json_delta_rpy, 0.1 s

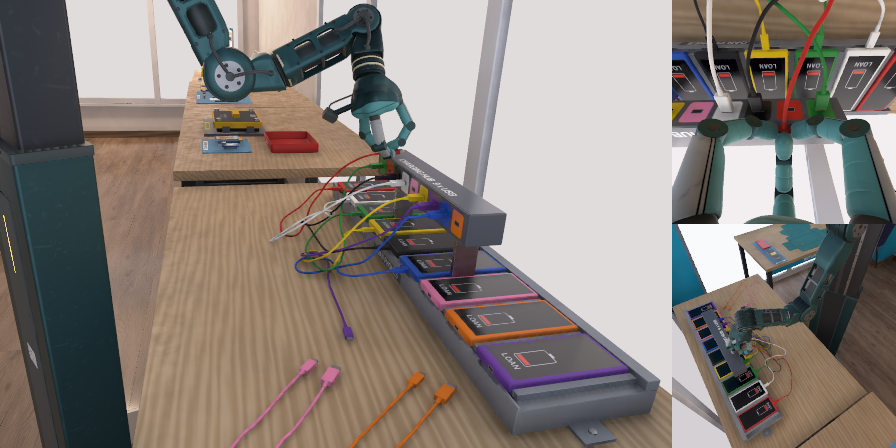R 436 -273 185, 35 -18 -92, 83 52 21, 6, tips 0 -16 137, 15 8 137, 2 -1 129. Base. Camera -324 -898 412, 65 67 -36, 73 -69 4

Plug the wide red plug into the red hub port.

{"arm": {"position": {"x": -3.6, "y": 2.6, "z": -0.9}, "rotation": {"roll": -0.3, "pitch": -0.5, "yaw": 0.2}, "grip": 0.00, "thumb": {"thumb_x": 0.0, "thumb_y": 4.7, "thumb_z": -4.3}, "index": {"index_x": -6.0, "index_y": -3.0, "index_z": -6.3}, "middle": {"middle_x": 5.3, "middle_y": -3.2, "middle_z": -5.0}}}
